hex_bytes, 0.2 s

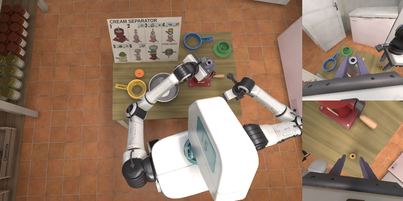R 449 1186 292, 0 100 0, 90 0 43, 56. L 302 986 437, 66 60 46, 57 0 -82, 32. Base. Camera 1979, 0 97 23, 100 0 0

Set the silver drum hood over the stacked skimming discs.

80180182D8008008008F973A7FC88C800800800FFF800800800
